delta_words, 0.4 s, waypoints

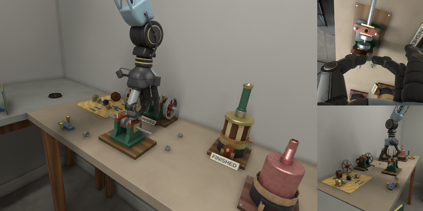R -46 276 599, -3 100 -6, 39 6 92, 12, tips 0 -21 159, 30 98 175, 0 14 160, -30 97 176. Base. Camera 1253, 3 36 93, 100 -9 0

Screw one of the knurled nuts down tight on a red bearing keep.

R right 2 near 3 tipaway 1 cw 50 tipright 2 close 12t500504498i500499500m500492496r500500500 B500500500
